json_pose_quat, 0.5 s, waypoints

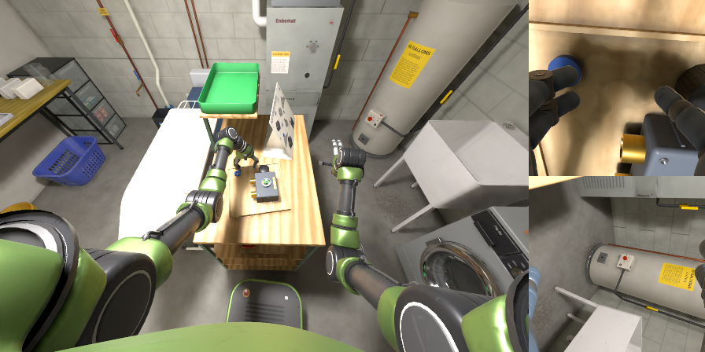R 705 -259 192, 88 -5 -48, 48 4 87, 126, tips 0 -75 146, 12 74 147, -12 74 147. L 703 169 63, 0 2 -100, 23 -97 -2, 62, tips 0 41 146, 12 -39 146, -12 -39 146. Base. Camera 108 8 827, 58 6 -81, 11 -99 0
{"right": {"position": [0.705, -0.259, 0.192], "rotation": [0.380, 0.606, 0.611, 0.339], "gripper": 0.126, "thumb": [0.000, -0.075, 0.146], "index": [0.012, 0.074, 0.147], "middle": [-0.012, 0.074, 0.147]}, "left": {"position": [0.703, 0.169, 0.063], "rotation": [0.008, -0.993, -0.115, 0.000], "gripper": 0.062, "thumb": [0.000, 0.041, 0.146], "index": [0.012, -0.039, 0.146], "middle": [-0.012, -0.039, 0.146]}, "base": [0.000, 0.000, 0.000]}

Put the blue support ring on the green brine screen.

{"right": {"position": [0.705, -0.259, 0.191]}, "left": {"position": [0.686, 0.221, 0.062], "rotation": [0.008, -0.987, -0.161, 0.002], "gripper": 0.063, "thumb": [0.000, 0.041, 0.145], "index": [0.012, -0.039, 0.147], "middle": [-0.012, -0.038, 0.146]}}
